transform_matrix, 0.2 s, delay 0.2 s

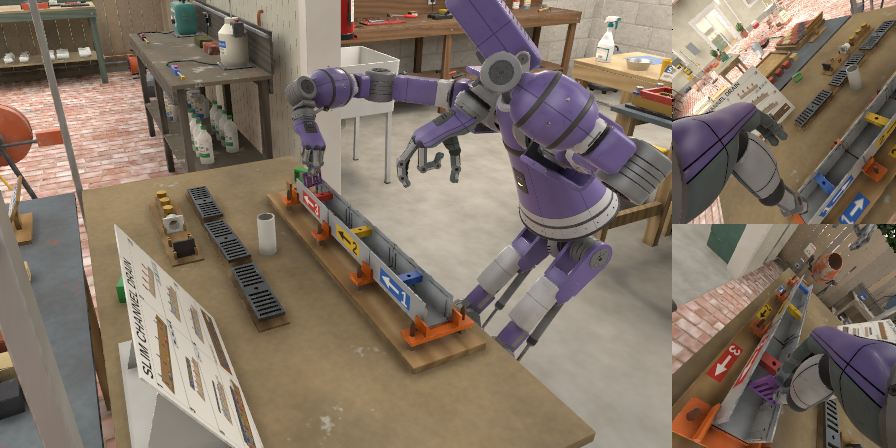R 592 -167 146, 14 4 -99, -13 99 2, 1, tips 15 38 124, 23 54 125, 7 54 125, -10 43 55. L 477 324 318, 0 0 -100, -98 17 0, 78, tips 15 0 124, 24 -93 125, 6 -93 125, -10 -40 66. Base. Camera 908 1190 728, -24 -85 -47, -96 27 0
right matrix: -0.980 -0.135 0.144 0.592 -0.131 0.991 0.036 -0.167 -0.148 0.016 -0.989 0.146; gripper: 0.001; thumb: 0.015 0.038 0.124; index: 0.023 0.054 0.125; middle: 0.007 0.054 0.125; ring: -0.010 0.043 0.055
left matrix: -0.173 -0.985 -0.003 0.477 -0.985 0.173 0.002 0.324 -0.001 0.003 -1.000 0.318; gripper: 0.078; thumb: 0.015 0.000 0.124; index: 0.024 -0.093 0.125; middle: 0.006 -0.093 0.125; ring: -0.010 -0.040 0.066
base: 0.000 0.000 0.000

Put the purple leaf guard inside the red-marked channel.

right matrix: -0.961 -0.136 0.240 0.587 -0.127 0.991 0.051 -0.167 -0.245 0.019 -0.969 0.142; gripper: 0.000; thumb: 0.017 0.054 0.118; index: 0.021 0.045 0.122; middle: 0.006 0.046 0.121
left gripper: 0.079; index: 0.024 -0.094 0.125; middle: 0.006 -0.094 0.125; ring: -0.010 -0.041 0.066
